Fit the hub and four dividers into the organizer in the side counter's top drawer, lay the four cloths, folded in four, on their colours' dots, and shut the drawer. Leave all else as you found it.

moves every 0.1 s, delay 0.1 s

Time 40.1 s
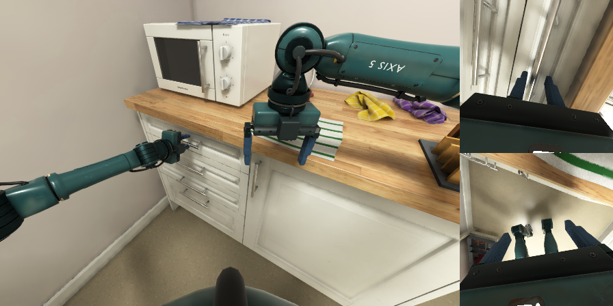C538 R526564323500600500600500499110e596519298 L459598396533537587513407535035e395567289 E500538

hold
hold
hold
hold
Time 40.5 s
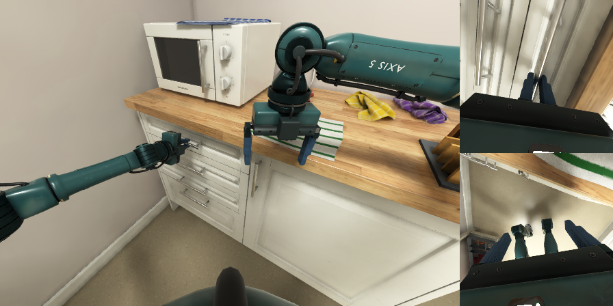C538 R526564323500600500600500499110e596519298 L458600396533538587514408535013e395567289 E500538

hold
L499495499
L496496495
L492498488
L488499480
L484500474499499499500
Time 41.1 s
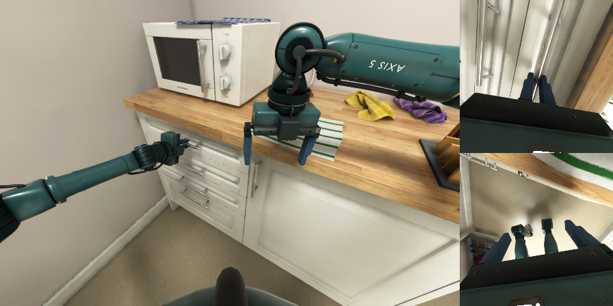C538 R526564323500600500600500499110e596519297 L457600393533537587514407534013e392568285 E500538

L483500471
L484500474
L487499478
L487499479
